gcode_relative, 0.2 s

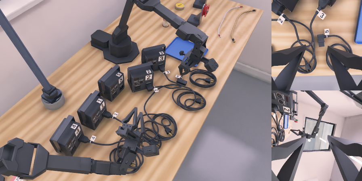R 445 52 200, -23 92 32, -21 -36 91, 48. L 473 422 111, -18 0 -98, 10 99 -2, 48. Camera 700 -362 928, -34 53 -78, 84 54 0

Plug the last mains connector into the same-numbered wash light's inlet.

T2 G91 G1 X12.6 Y14.2 Z-22.3 A0.9 B0.0 C8.0 S48.1
